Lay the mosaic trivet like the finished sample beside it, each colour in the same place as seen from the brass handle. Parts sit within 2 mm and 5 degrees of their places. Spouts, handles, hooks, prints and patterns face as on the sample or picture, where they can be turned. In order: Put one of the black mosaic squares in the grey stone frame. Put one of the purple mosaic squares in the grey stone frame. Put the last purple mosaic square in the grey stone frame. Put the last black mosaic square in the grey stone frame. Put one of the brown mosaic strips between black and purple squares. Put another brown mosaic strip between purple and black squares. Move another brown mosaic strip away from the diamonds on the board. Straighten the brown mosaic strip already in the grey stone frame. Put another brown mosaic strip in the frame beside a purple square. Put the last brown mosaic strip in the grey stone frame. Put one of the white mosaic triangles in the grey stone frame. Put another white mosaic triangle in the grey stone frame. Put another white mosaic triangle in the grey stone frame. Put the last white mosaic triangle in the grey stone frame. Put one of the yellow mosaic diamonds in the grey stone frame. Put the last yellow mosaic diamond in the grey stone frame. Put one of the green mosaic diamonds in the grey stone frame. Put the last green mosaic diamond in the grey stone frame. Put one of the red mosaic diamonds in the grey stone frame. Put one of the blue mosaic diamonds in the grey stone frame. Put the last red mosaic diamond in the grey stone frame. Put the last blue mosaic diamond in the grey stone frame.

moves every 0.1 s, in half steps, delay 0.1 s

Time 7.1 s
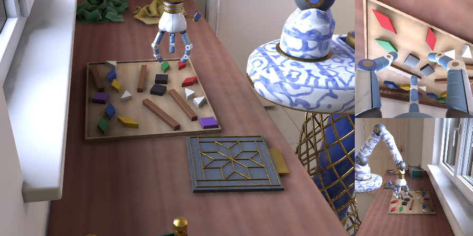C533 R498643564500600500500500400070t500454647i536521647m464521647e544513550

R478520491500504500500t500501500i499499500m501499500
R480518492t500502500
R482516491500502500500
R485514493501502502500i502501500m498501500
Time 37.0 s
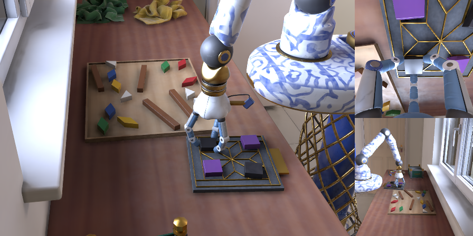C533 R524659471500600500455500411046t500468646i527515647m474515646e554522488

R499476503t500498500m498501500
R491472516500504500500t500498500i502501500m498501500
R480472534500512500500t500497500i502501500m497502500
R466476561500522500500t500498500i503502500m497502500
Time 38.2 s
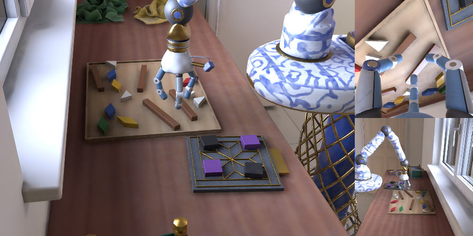C533 R502649512500600499418500442058t500464646i532518647m468518647e544516509

R442500601501536502500
R443502603501536502500
R445504602500534500500
R446506600500534500500
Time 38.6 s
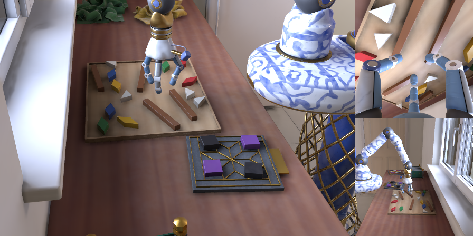C533 R490650533500600500406500465058t500464646i532518647m468518647e537520519

R446508600501534502500e461536533
R447510597503532501500e461540533
R448514593503532501500e460544537
R459516576501526502500e468540535
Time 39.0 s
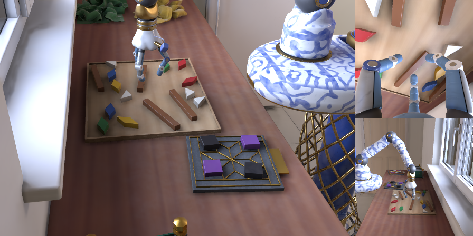C533 R479652554501600500401501489058t500464646i532518647m468518647e528527527

R471518555501518502500
R485514529501510502500
R493508511
hold
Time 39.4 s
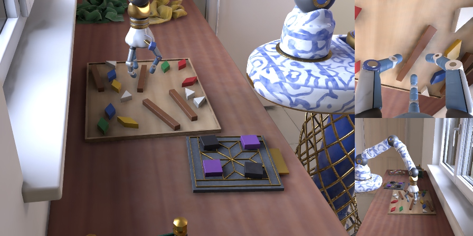C533 R473655564500600500400500501058t500464646i532518647m468518647e522535533

R500500500500500500500
hold
hold
R500516500t500502500i497498500m503498500
R500528500t500508501i492496500m507496500
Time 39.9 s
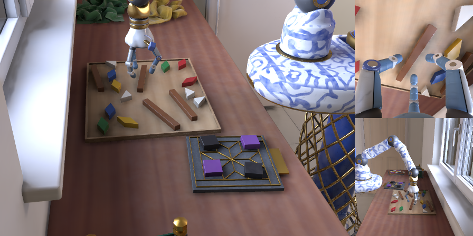C533 R473655564500600500400500501058t500464646i532518647m468518647e522535533

R500526500500502500500t500511501i489494500m510494500
R502514499t500512500i489494500m511494500
R502506499t500509500i490494500m510494500
Rt500505498i495497498m505497498
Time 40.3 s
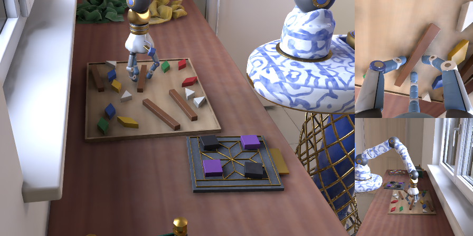C533 R473660564500600500400500502037t500474647i523513647m477513647e520538534

Rt500502500i498499500m502499500
Rt500502499i497498499m502499499
Rt500506499i493496498m506496498
Rt500507498i492495497m508495497
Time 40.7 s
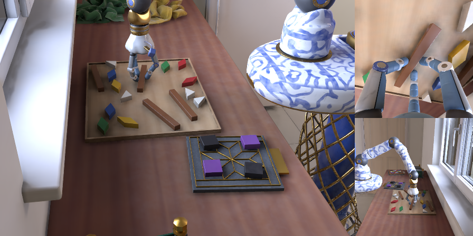C533 R473660564500600500400500502028t500478647i518511647m481511647e520538534

hold
Ri494495497
R500498500t500506497m504496498
R500488500i495495497
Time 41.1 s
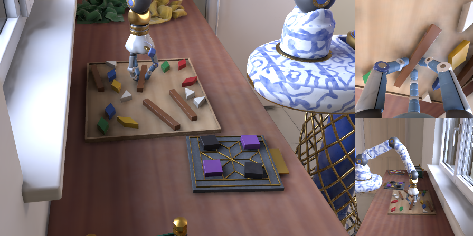C533 R473660564500600500400500502023t500479647i516510646m484510646e520538534

R502476499
R505470490
R510470475
R521474446500498500500
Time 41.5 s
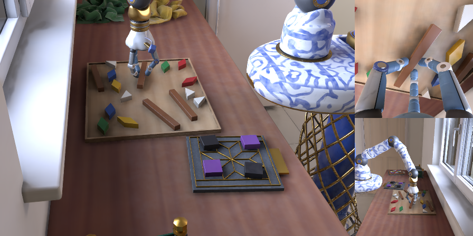C533 R474656563500600500400500502023t500479646i516510646m484510646e522535533

R531480419
R538484402500498500500
R540488397499498498500i496494498m503496498
R542490396499498498500
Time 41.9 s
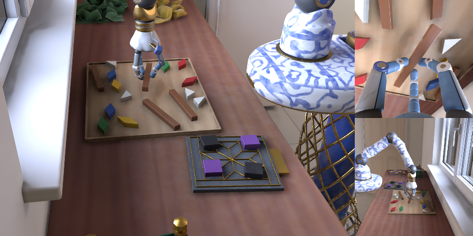C533 R479652548499600500400499501023t500479646i516510646m484510646e528528524

R542492396499498498500e536478439
R542494396499496498500e538482438
R542496396
R542496396
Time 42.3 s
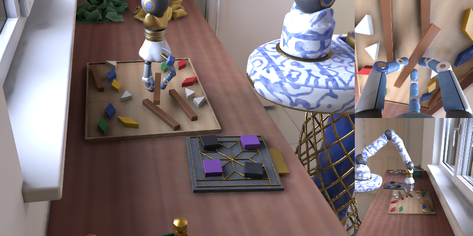C533 R488650526500600500400500499023t500479646i516509647m484510646e536523511

R542496396500498500500
R541498394
R542500396499498498500
R542500396m502495499
